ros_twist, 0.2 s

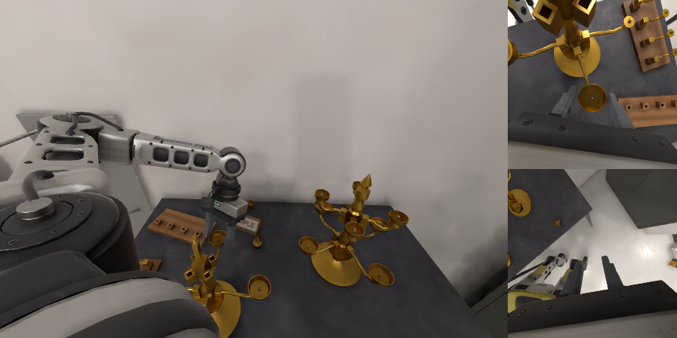R 334 -299 369, 19 7 -98, 35 -94 0, 35. L 251 374 133, -33 -7 -94, -24 97 1, 55. Base. Head 48 33. Camera 100 66 558, 56 62 -54, 74 -67 0

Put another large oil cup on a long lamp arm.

right_twist: {linear: {x: 0.000, y: 0.000, z: 0.000}, angular: {x: 0.00, y: 0.00, z: 0.00}}
right_gripper: {position: 0.035}
left_twist: {linear: {x: 0.000, y: 0.000, z: 0.000}, angular: {x: 0.00, y: 0.00, z: 0.00}}
left_gripper: {position: 0.059}
cmd_vel: {linear: {x: 0.000, y: 0.000}, angular: {z: 0.00}}
head: {pan: 0.00, tilt: 0.00}
